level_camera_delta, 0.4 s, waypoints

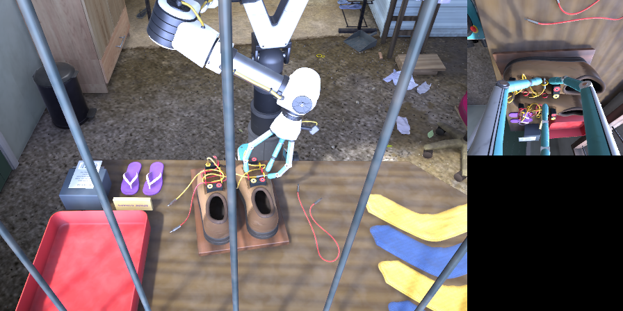R 80 905 803, -30 95 -13, -36 -24 -90, 48, tips 0 -15 200, 14 8 199, -52 30 200. Base. Camera 1835, -1 72 69, 100 2 0

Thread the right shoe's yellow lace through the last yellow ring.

R496512499500500499499t500500500i501500500m500501500 B500500500
